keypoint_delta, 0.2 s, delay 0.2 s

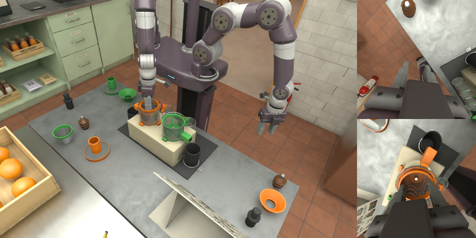R -106 684 827, 0 100 1, 4 -1 100, 59. L 414 705 694, 1 100 0, -100 0 -8, 42. Base. Camera 903, 3 68 73, 100 -4 0

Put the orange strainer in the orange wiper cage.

R500510500500499494500499506 L500500500 B500500500
